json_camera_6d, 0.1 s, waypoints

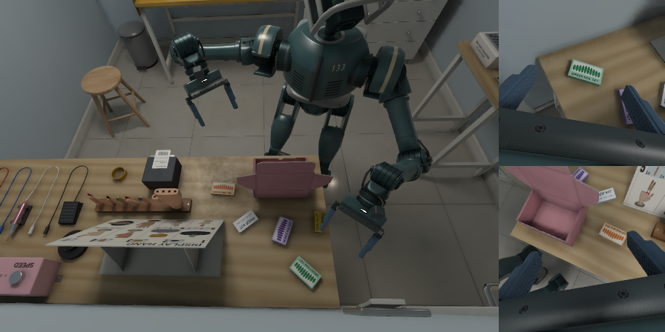R -98 -165 780, 40 83 38, -83 51 -24, 110. L 259 205 689, -44 85 28, -79 -52 33, 110. Base. Camera 892, -5 -49 -87
{"right": {"position": [-0.098, -0.165, 0.780], "rotation": [0.390, 0.220, -0.894, -0.829, 0.506, -0.237], "gripper": 0.110}, "left": {"position": [0.259, 0.205, 0.689], "rotation": [-0.429, 0.076, -0.900, -0.789, -0.516, 0.333], "gripper": 0.110}, "base": [0.000, 0.000, 0.000]}

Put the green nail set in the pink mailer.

{"right": {"position": [-0.098, -0.165, 0.780], "rotation": [0.395, 0.213, -0.894, -0.825, 0.511, -0.242], "gripper": 0.110}, "left": {"position": [0.210, 0.271, 0.731], "rotation": [-0.481, 0.104, -0.871, -0.762, -0.542, 0.355], "gripper": 0.110}, "base": [0.000, 0.000, 0.000]}
